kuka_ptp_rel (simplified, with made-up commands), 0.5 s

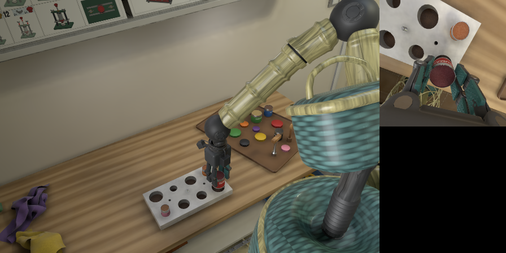R joints 140 11 48 125 -54 -45 62, 514 53 92, 0 0 -100, 30 -95 0, 46. Torso joints 518. Camera -194 346 949, 75 -21 -63, -32 -94 -7

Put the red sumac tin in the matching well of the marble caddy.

PTP_REL {A1 -1.08, A2 -0.41, A3 -0.29, A4 0.19, A5 -1.61, A6 0.77, A7 1.30}
GRIP(36.6)
